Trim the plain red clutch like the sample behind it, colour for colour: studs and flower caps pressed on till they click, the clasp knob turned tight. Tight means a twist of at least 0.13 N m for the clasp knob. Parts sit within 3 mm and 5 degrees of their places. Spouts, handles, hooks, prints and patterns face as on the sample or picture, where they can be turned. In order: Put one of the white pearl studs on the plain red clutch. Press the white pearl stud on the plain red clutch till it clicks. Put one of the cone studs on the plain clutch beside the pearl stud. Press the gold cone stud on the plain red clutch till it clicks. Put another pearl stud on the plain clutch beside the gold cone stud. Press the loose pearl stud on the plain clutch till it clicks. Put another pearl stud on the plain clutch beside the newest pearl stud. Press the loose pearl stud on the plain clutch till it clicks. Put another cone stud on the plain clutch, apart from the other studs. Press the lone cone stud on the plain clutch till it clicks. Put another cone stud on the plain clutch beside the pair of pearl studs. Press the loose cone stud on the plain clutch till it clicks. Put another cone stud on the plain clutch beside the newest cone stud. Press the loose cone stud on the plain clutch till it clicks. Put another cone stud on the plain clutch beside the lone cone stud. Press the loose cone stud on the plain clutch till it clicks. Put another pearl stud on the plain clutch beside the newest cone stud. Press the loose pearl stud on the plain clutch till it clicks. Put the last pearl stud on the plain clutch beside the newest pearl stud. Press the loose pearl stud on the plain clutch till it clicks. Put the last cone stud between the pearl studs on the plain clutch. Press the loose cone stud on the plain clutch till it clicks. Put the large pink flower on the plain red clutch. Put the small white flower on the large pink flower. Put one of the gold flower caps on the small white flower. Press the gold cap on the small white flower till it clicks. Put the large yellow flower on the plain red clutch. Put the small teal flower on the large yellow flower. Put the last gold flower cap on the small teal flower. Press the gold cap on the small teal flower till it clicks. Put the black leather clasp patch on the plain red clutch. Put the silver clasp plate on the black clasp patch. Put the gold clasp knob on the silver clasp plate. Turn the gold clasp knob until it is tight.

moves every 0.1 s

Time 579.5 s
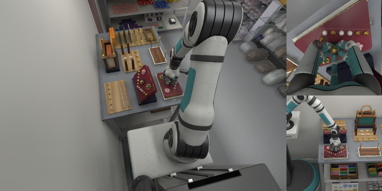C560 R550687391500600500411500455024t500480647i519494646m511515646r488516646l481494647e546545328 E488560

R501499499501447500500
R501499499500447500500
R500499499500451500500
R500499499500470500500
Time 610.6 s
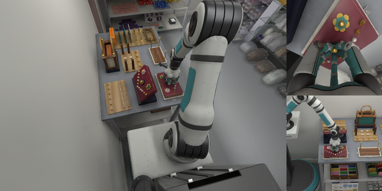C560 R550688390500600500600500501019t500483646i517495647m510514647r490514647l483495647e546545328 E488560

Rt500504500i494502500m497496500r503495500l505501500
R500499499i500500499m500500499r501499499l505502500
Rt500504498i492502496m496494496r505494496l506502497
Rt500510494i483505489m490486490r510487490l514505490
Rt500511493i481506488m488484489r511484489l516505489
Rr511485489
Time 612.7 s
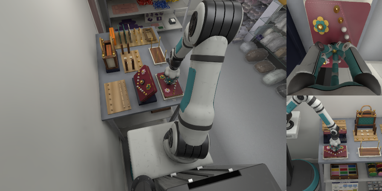C560 R551688391500600500576500435012t500487645i512493646m511509645r495514646l486498645e546545328 E488560

R500500499500534500500
R500500499500525500500i482516485m480489486r505474484l524496485
R500503499500510500500t500506496i485505490m490489491r508486490l516504490
Rt500502498i491503494m494494495r504490494l510502494
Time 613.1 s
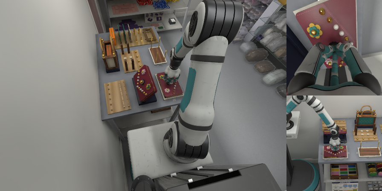C560 R551687391500600500555500416007t500490643i511496645m508508644r495511645l488497645e546544328 E488560

Rt500498501i496502498m497498499r501494498l505500498
R500502499t500499500i497502498m497499498r500496498l503500498
R500499500t500501500i499501500m499500500r500499500l501500500
R500496500500496500500i500501500m500501500r500501500l499500500
R500496499500480500500t500501500r500501500
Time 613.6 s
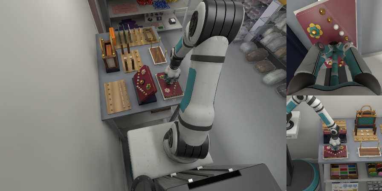C560 R551686391500600500556500417009t500489644i512495646m509509645r494512645l487498645e546544327 E488560

R500497499500463500500t500499500i501500500m501501500r499501500l499499500
R500499499500456500500t500494501i505498500m502504500r496503500l496498501
R500499499500455500500t500493502i506498501m502505501r495503501l495497501
R501499499500455500500t500494502i505499501m502505501
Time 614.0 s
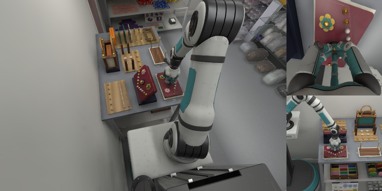C560 R550686390500600500593500462017t500484645i516494646m510512645r491514645l484496645e546544327 E488560

R501500499500459500500r497502501l497498501
R501502499500475500500t500498501m501502501
R500504500i501500500
R500504500
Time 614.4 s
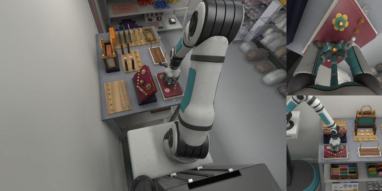C560 R550687390500600500600500500023t500481647i518494646m512515646r489516646l481494646e546544327 E488560

R500503499500500501500
hold
R501500499500500500500
hold
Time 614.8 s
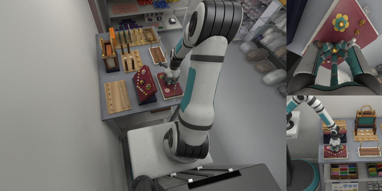C560 R550688390500600500600500500023t500480647i519494646m512516646r489516647l481494646e546545328 E488560

hold
Rt500502500i498501500m499499500r501498500l502500500
Rt500505500i496501500m497497500r503496500l504501500
Rt500505500i496501500m497496500
Rt500505500i495501500m497496500r503496500l505502500
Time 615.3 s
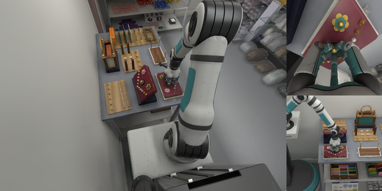C560 R550688391500600500600500500018t500484647i516495647m510514647r490514647l484495647e546545328 E488560

Rt500500499i495502500m498498500r500500499l501500500
Rt500505497i494502496m496494496r505493496l506502496
Rt500512493i486505490m491487490r510486490l515505490
Rt500516491i481506486m488483486r513481486l520507486
Rt500512493i485505490m490487490r510485489l516505490
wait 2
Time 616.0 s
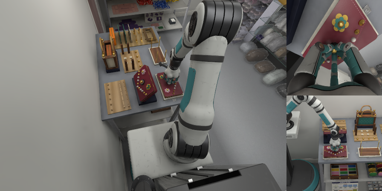C560 R550688391500600500600500500013t500486646i513496646m508512646r492513646l486495646e546545328 E488560

R500499499500518500500t500512493i484505490m490487490r510485489l516506490
R500499499500537500500m490486490r510484489
R500499499500545500500t500513493m488486489l517505490
R501499499500542500500i484508490m486488489r508482489l518502490
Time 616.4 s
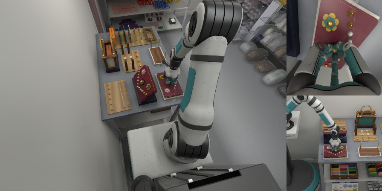C560 R550688390500600500591500459013t500486646i512493645m512509646r494514646l486499645e546545328 E488560

R501499499500527500500t500513492i484511488m483488488r507480487l519499489
Rt500515491i483513487m480488486r506477486l521497488
Ri482514486m478488486r504476486l522496487
Rm478489486l523495487
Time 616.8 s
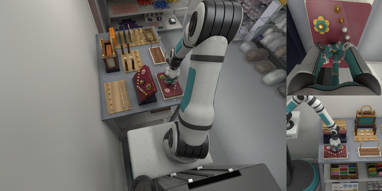C560 R550688390500600500579500439013t500486646i511492645m513508645r496514645l486500645e546545328 E488560

R501500499500504500500i484515487r503476486l523494487
R501500499500520500500t500516491i484516487m477490486r503475486
R501500499500534500500
R501500499500527500500i485517487m476490485r502474485
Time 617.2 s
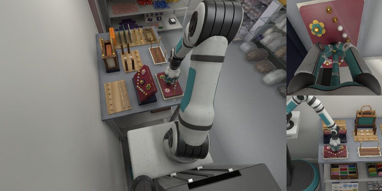C560 R551687391500600500562500421008t500489645i510496644m508508645r495512645l488495645e546545328 E488560

Rt500511493i485506489m489487489r508483488l516507489
R499503499500503500500
hold
Rt500508495i489504492m491491492r505486491l513505492
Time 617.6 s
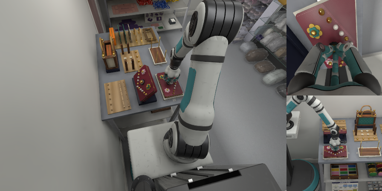C560 R550687391500600500553500415008t500489645i511496644m508508645r496513645l488496645e546544328 E488560

Rt500505497i492504495m493493494r504489493l510503494
R500499499t500502498i495502497m495497496r502492495l506502496
R500496499500497500500t500496500i502500500m500503500r497499499l498500500
R500496499500481500500t500492502i508498502m503507502r494503501l493498502
R500496499500464500500t500492502m503507502r493504502l492498502
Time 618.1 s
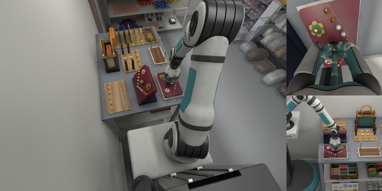C560 R550686390500600500568500427016t500483646i515495645m510512645r492513645l485495645e546544327 E488560

R500498499500456500500l494498502
R501499499501455500500
R501499499501455500500
R501499499500458500500
